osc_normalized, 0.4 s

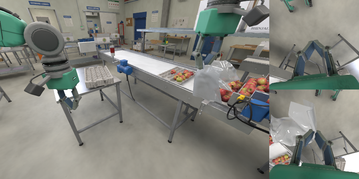R 442 -203 1289, -1 0 -100, 0 100 0, 2. L 425 217 1146, 0 0 -100, 1 100 0, 0. Base. Head 0 31. Camera 135 -1 1390, 86 0 -52, 0 -100 0

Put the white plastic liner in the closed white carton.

[-0.002, 0.001, 0.001, 0.000, 0.000, 0.000, 1.00, -0.002, 0.001, 0.000, 0.000, 0.000, 0.000, 1.00, 0.031, 0.603, 0.404, 0.000, 0.000]
